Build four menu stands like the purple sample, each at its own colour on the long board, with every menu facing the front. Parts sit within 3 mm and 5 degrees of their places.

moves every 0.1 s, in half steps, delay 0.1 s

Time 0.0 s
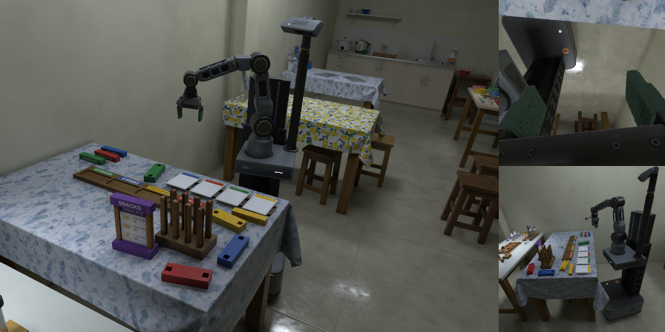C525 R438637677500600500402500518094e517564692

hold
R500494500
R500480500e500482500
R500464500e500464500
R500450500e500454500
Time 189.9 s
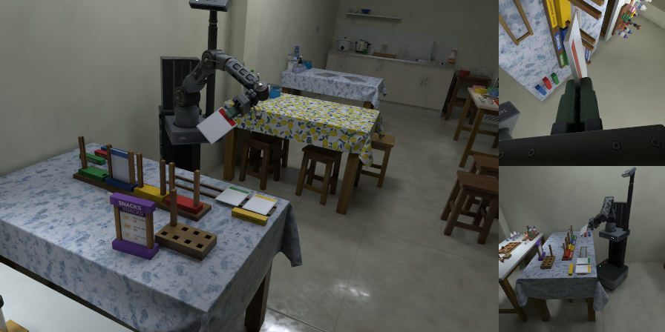C525 R485616634427556462488433426003e462567709

B499500501
B493500510
B481500528
B468499548
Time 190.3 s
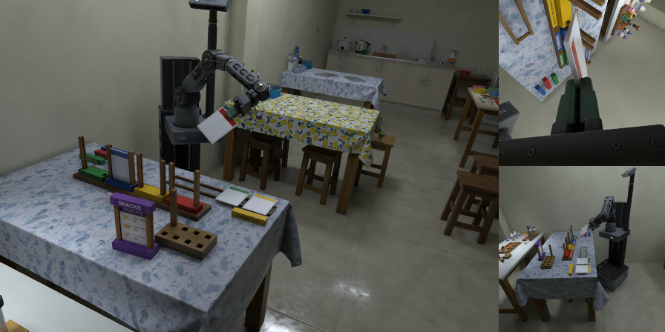C525 R486616636427556461489434426003e462567710

R501496508 B460498560
B458497563
R501498502 B462498556
R500500498 B471499542
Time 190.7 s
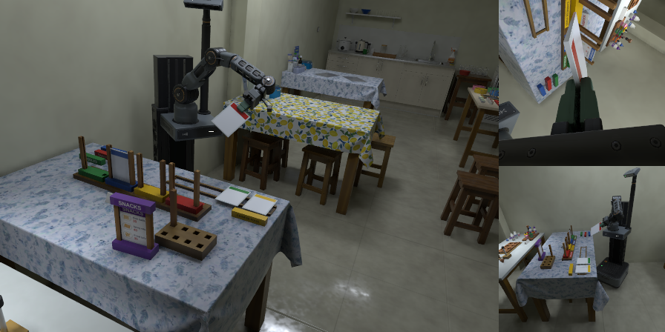C525 R500616666435556448502433426003e463567731

B484499522
B498500510
R499502492 B510500513
R499500496 B520500528
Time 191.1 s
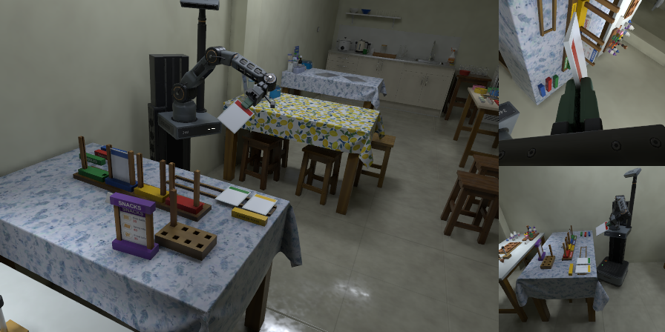C525 R504616675439556444507433426003e463567742

B529501545
R504500504 B537502559
B543503569
B547503573
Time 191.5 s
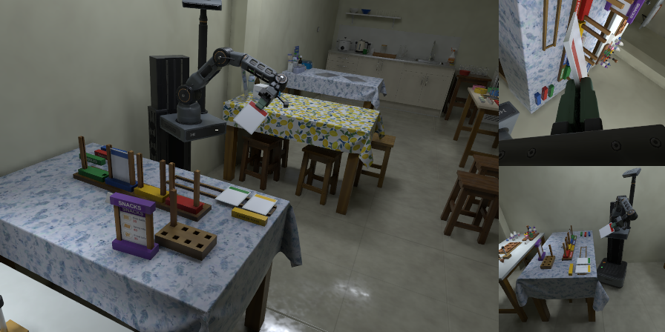C525 R525616679447556437516433427003e473567740

R502500500 B549503574
B550503575
B548503573
B544503566
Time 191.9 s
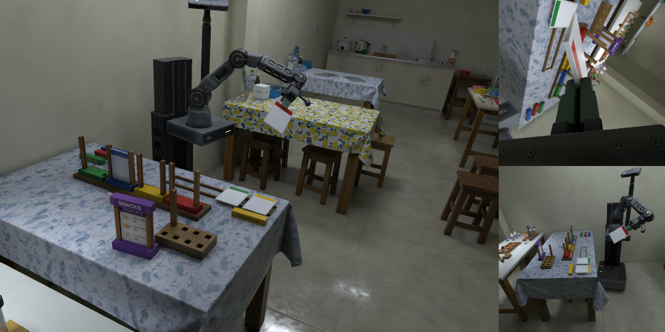C525 R557616691461556427532433432003e493567739

B537502556
B529501543
B520501529
R496498499 B510501515
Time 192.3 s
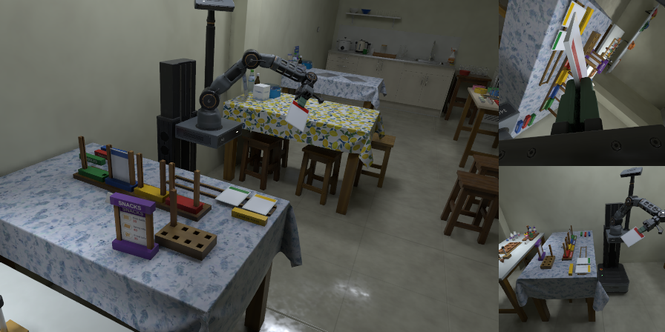C525 R578616704473556422542433438003e509567742

R495498496
hold
hold
hold
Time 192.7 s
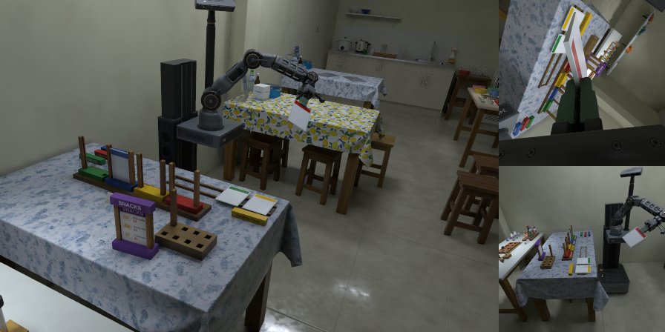C525 R579616705474556421542433439003e511567742

hold
B500500500
B500500495
B500500483
B500500467
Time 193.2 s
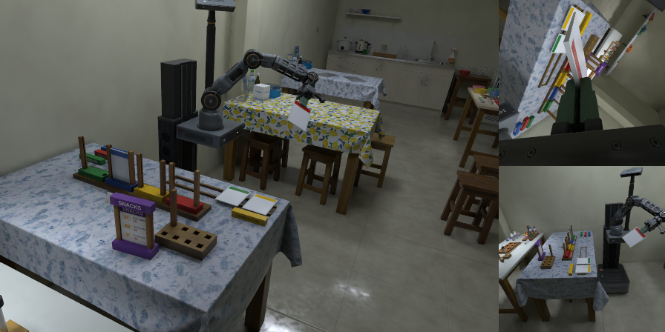C525 R579616704474556421542433438003e511567742

R500500496 B500500452
B500500440
R499500497 B500500431
R499500498 B500500426
